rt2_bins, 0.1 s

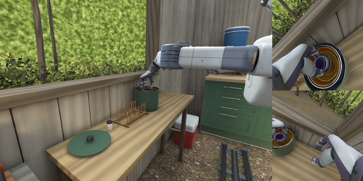R 631 -263 286, 1 26 -97, 100 0 1, 38, tips 15 21 125, 24 73 126, 6 73 125, -10 41 66, -21 39 60. L 689 -28 156, 0 0 -100, -100 9 0, 48, tips 15 -14 125, 24 -77 126, 6 -77 125, -10 -41 57, -22 -41 52. Base. Camera 226 785 362, 55 -80 -24, -82 -57 0

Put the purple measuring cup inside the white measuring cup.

0 128 128 128 128 128 128 155 128 128 128 128 128 128 128 128 128 128 128 128 128 128 128 128 128 135 128 128 128 105 128 127 128 128 128 128 128 128 128 128 128 131 127 128 128 128 128 128
